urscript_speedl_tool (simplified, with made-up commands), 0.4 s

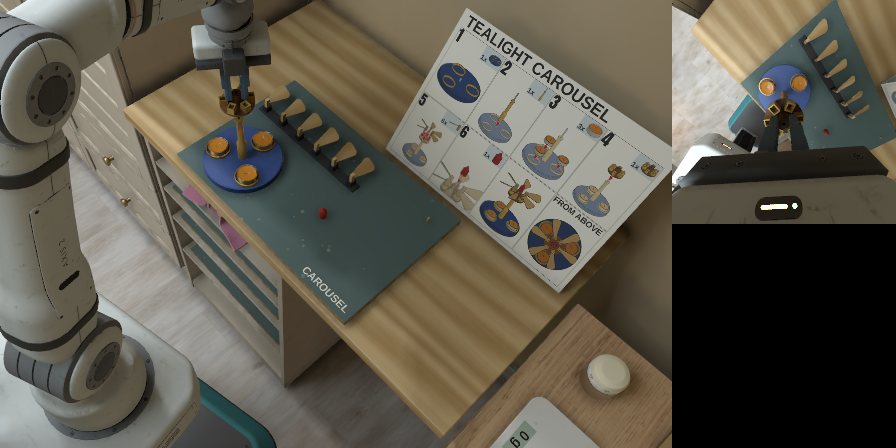R -115 735 697, -1 100 1, 98 1 19, 15. Camera 938, 6 85 52, 100 -7 0

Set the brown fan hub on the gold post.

speedl(in_tool([0.000, 0.000, 0.026, 0.00, 0.00, 0.00]), a=5)
rq_move(254)
